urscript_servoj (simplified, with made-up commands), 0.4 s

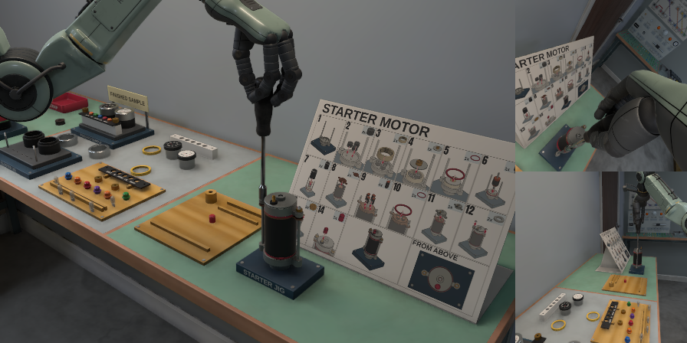R joints -20 30 104 -25 -104 30, 676 148 331, -1 0 -100, 93 -38 -1, 26, tips 18 41 148, 27 82 150, 5 90 150, -15 61 143. Torso joints 829. Base. Camera 764 -689 580, -10 90 -42, 99 11 -1
servoj([-0.3538, 0.5240, 1.8196, -0.4295, -1.8187, 0.5184])
rq_move(197)
set_thumb([0.018, 0.041, 0.148])
set_index([0.027, 0.082, 0.150])
set_middle([0.005, 0.090, 0.150])
set_ring([-0.015, 0.061, 0.143])
set_torso([0.829])
set_base([0.000, 0.000, 0.0000])

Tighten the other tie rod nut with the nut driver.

servoj([-0.1676, 0.4769, 1.9025, 0.1085, -1.7394, -0.1188])
set_thumb([0.017, 0.040, 0.149])
set_base([0.000, 0.000, -0.0005])
